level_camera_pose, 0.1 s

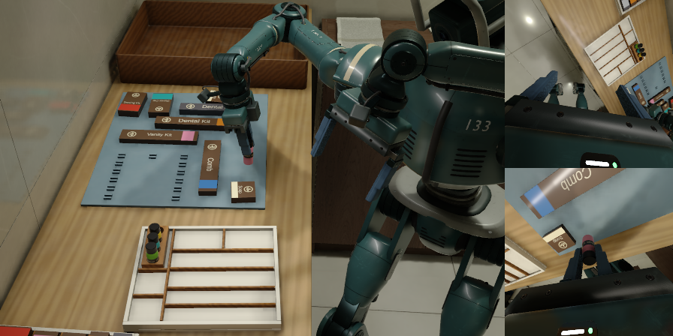R -15 858 1167, 19 98 -5, 22 0 97, 23. L 145 607 758, -32 95 -6, -66 -17 73, 110. Base. Camera 956, 0 62 78, 100 0 0
R496714542519598495522500597023 L536652440468595494434483573110 B500500500

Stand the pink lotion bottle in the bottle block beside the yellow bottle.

R492713537519598494532500595020
